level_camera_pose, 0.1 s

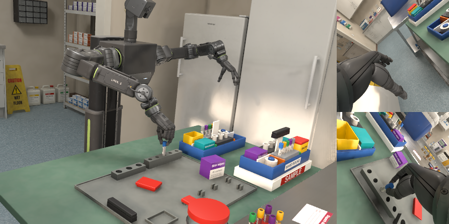R 28 463 1244, 0 100 0, 92 0 -40, 5, tips 13 26 104, 14 49 105, 5 37 57, -8 34 51, -18 34 46. L 352 322 1891, 0 100 0, -82 0 57, 81, tips 13 10 103, 18 -89 104, 3 -90 105, -11 -90 102, -24 -88 86. Base. Camera 552, 2 27 96, 100 -9 0
R507616561500600500592500460005t500500500i500500500m500500500r500500500l500500500 L588581723500600500418500557081t500500500i500500500m500500500r500500500l500500500 B500500500

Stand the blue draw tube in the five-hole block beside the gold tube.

R507605561500600500592500460000t502512496i502489496m500500498r500500499l500500499
